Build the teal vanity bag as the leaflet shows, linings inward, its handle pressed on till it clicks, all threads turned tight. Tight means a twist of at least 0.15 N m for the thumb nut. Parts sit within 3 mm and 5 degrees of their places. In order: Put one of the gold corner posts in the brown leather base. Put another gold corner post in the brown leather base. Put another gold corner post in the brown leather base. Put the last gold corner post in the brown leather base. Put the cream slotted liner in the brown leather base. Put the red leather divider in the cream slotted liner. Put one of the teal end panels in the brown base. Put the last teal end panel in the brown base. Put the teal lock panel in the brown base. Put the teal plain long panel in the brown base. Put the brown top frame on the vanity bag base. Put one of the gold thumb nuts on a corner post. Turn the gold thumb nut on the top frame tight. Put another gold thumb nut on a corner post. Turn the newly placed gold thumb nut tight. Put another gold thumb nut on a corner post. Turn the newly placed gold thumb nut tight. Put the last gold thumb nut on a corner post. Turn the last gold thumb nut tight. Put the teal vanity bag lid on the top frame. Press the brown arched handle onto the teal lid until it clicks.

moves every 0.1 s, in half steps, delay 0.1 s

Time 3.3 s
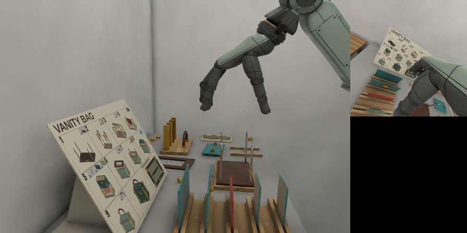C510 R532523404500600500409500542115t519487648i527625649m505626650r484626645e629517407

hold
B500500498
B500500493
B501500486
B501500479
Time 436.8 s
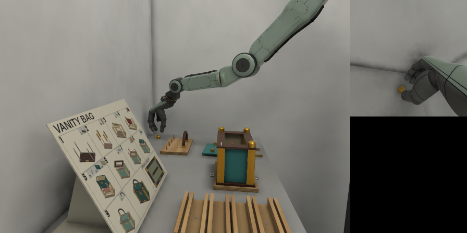C510 R477581595500600500424500565032t519531649i531582650m508581650r487548579e574500537

hold
hold
R500516500
R500532500
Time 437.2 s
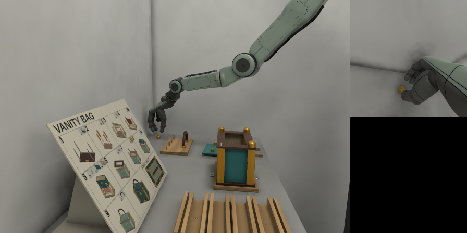C510 R477581595500600500423500564032t519531649i531582650m508581650r487548579e573499537

R502538500500502502500
R502536498
R502520498
hold
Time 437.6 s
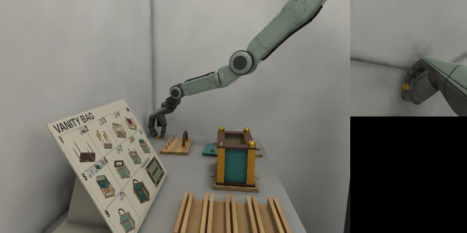C510 R477589595500600500424500565032t519531649i531582650m508581650r487548579e571496539

hold
hold
hold
hold
R500502502
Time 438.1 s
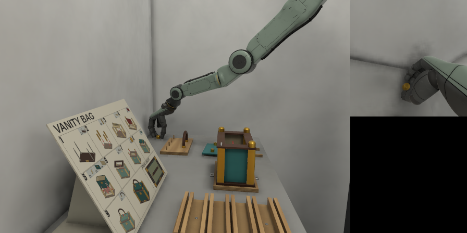C510 R477589595499600500424500565032t519531649i531582650m508581650r487548579e571496538

R498502502t501500499
hold
hold
hold
hold
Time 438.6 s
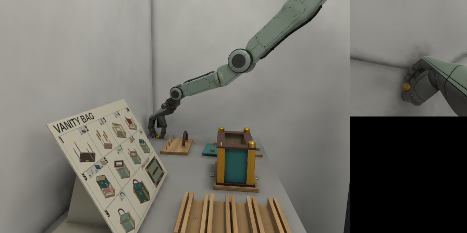C510 R477589595499600500424500565032t520530648i530582650m508581650r487548579e570496539

Rt500502500i500497500m500497500
Rt500503501i500495500m500495500
Ri500495500
Rt500504500i500495500m500495500
Rt500506500i500495500m500495500
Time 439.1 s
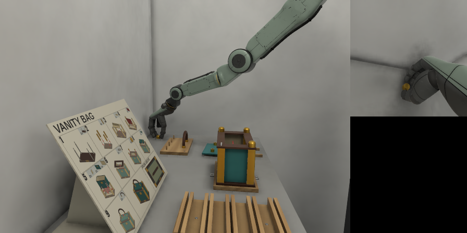C510 R477589595499600500424500565024t520533649i531576650m508576650r487548579e570496539

Rt500506500i500495500m500495500
Rt500505500i500494500m500495500
Rt500506500i500494500m500495500
Rt500502500i500499500m500495500
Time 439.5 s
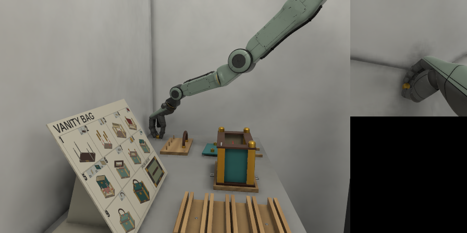C510 R477589595499600500424500565015t520536650i531571651m508570650r487548579e570495539

Rt500506498i500497499m500499499
Rt501513496i499494498m500496498r500500498
Rt501520494i498491497m500494496r500500496
R502492500t502520494i498490497m500492496
